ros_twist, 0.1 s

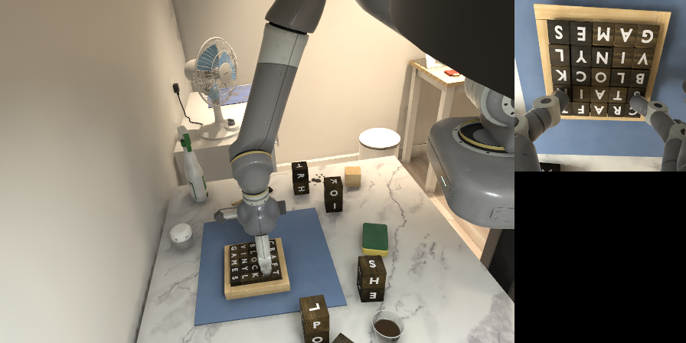R 542 67 73, 1 -1 -100, 26 -97 2, 78, tips 0 -52 176, 30 106 170, 0 49 178, -30 105 171. Camera 367 671 721, 22 -81 -54, -98 -18 -12

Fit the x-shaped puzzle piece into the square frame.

twist: {linear: {x: 0.000, y: 0.000, z: 0.000}, angular: {x: 0.00, y: 0.00, z: 0.00}}
gripper: {position: 0.087}
thumb: {thumb_x: 0.000, thumb_y: 0.000, thumb_z: 0.000}
index: {index_x: 0.000, index_y: 0.040, index_z: -0.030}
middle: {middle_x: 0.000, middle_y: 0.000, middle_z: 0.000}
ring: {ring_x: 0.000, ring_y: 0.040, ring_z: -0.020}
